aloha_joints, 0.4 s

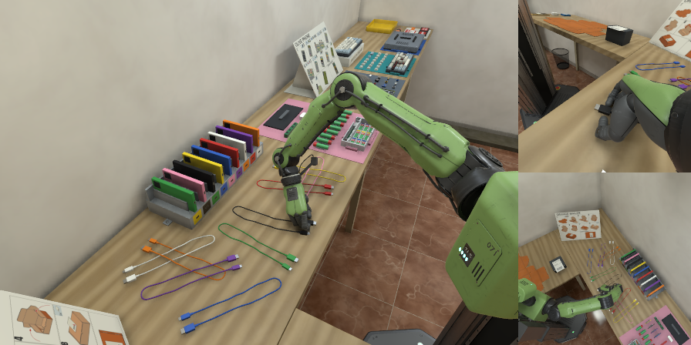R joints -60 128 88 59 71, 366 -346 -3, -39 9 -92, 22 97 0, 13, tips 17 27 106, 17 67 108, 6 43 74, -10 40 66. Torso joints 578. Base. Camera 540 365 789, -2 -78 -63, -100 5 -2
[-1.042, 2.241, 1.531, 1.034, 1.242, 0.13, 0.017, 0.027, 0.106, 0.017, 0.067, 0.108, 0.006, 0.043, 0.074, -0.010, 0.040, 0.066, 0.578, 0.000, 0.000, 0.000]

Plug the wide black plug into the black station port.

[-1.046, 2.234, 1.536, 1.012, 1.223, 0.13, 0.017, 0.027, 0.106, 0.017, 0.067, 0.108, 0.006, 0.044, 0.074, -0.010, 0.040, 0.066, 0.578, 0.000, 0.000, 0.000]
